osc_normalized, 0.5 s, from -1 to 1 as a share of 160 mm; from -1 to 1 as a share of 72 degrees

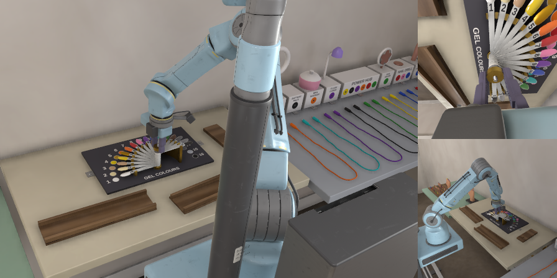R 537 -11 890, 1 0 -100, 99 16 1, 25. Base. Camera -444 513 1679, 68 -48 -56, -53 -84 8

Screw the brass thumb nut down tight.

[0.032, 0.070, -0.001, 0.005, -0.001, -0.818, 1.00, 0.000, 0.000, 0.000]
